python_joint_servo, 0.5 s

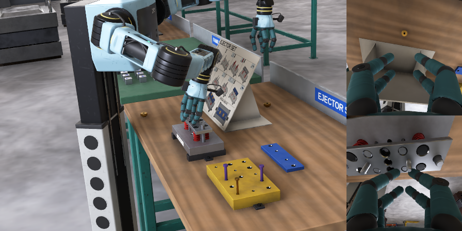R joints 73 34 -97 122 -93 92 -26, 261 -93 937, -32 -14 -94, 43 -90 -1, 13, tips 19 -15 130, 19 15 131, -19 9 129, -19 -9 128. L joints 99 70 -96 98 -82 94 -22, 459 359 1070, -7 -5 -100, 65 -76 0, 36, tips 19 26 131, 19 -26 131, -19 -26 131, -19 26 131. Torso joints 777. Base. Camera 702 -1615 1521, -29 90 -34, 96 28 -8
right.servo_j([1.274, 0.588, -1.701, 2.122, -1.620, 1.598, -0.459])
right.gripper.move(0.013)
right.move_thumb(0.019, -0.015, 0.130)
right.move_index(0.019, 0.015, 0.131)
right.move_middle(-0.019, 0.009, 0.129)
right.move_ring(-0.019, -0.009, 0.128)
left.servo_j([1.730, 1.225, -1.682, 1.707, -1.436, 1.634, -0.380])
left.gripper.move(0.036)
left.move_thumb(0.019, 0.026, 0.131)
left.move_index(0.019, -0.026, 0.131)
left.move_middle(-0.019, -0.026, 0.131)
left.move_ring(-0.019, 0.026, 0.131)
torso.move(0.777)
base.move(0.000, 0.000, 0.000)

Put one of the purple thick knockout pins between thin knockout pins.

right.servo_j([1.313, 0.671, -1.644, 2.140, -1.545, 1.623, -0.436])
right.gripper.move(0.020)
right.move_thumb(0.019, -0.018, 0.131)
right.move_index(0.019, 0.018, 0.131)
right.move_middle(-0.019, 0.018, 0.131)
right.move_ring(-0.019, -0.017, 0.131)
left.servo_j([1.731, 1.225, -1.682, 1.708, -1.436, 1.634, -0.379])
left.gripper.move(0.035)
left.move_thumb(0.019, 0.026, 0.132)
left.move_middle(-0.019, -0.026, 0.132)
